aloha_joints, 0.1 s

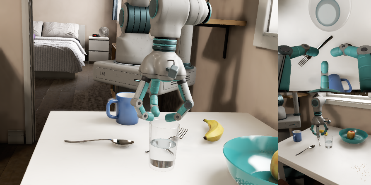R joints -53 12 24 100 -3 42 130, 388 364 81, 5 2 -100, 27 -96 0, 36, tips 0 -28 161, 24 14 160, -24 14 160. Camera 1049 768 337, -79 -56 -23, -59 81 6
[-0.928, 0.209, 0.411, 1.750, -0.045, 0.728, 2.264, 0.19, 0.000, -0.028, 0.161, 0.024, 0.014, 0.160, -0.024, 0.014, 0.160]

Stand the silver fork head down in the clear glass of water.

[-0.921, 0.211, 0.424, 1.757, -0.050, 0.693, 2.428, 0.20, 0.000, -0.028, 0.161, 0.024, 0.014, 0.161, -0.024, 0.014, 0.161]
